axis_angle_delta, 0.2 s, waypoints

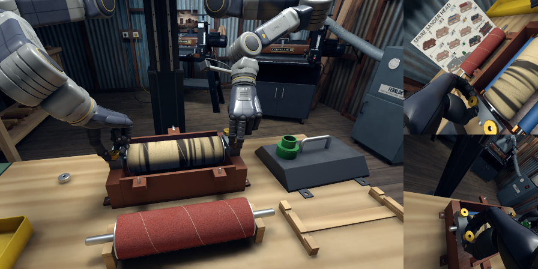R 483 -145 118, 0 0 -100, -81 59 0, 18, tips 15 30 124, 24 63 125, 5 62 125, -10 43 56, -22 42 51. L 479 157 118, 0 0 -100, -97 26 0, 18, tips 15 -31 124, 24 -64 125, 6 -64 125, -10 -43 56, -22 -42 51. Base. Camera 931 -14 397, -86 16 -48, 18 98 0

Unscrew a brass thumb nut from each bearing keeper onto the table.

right position: 0.1 0.1 0.0; rotation: -0.01 -0.02 1.00 26.1; gripper: 0.3; thumb: 0.1 1.6 -0.5; index: -0.1 -0.9 -0.3; middle: 0.0 -0.6 -0.2; ring: 0.0 0.0 0.0; little: 0.1 0.0 0.0
left position: 0.1 -0.1 -0.1; rotation: 0.00 0.00 1.00 27.0; gripper: 0.3; thumb: 0.3 -1.5 -0.5; index: -0.1 0.7 -0.3; middle: 0.0 0.6 -0.3; ring: 0.0 0.0 0.0; little: 0.1 0.1 0.1
base: 0.0 0.0 0.0
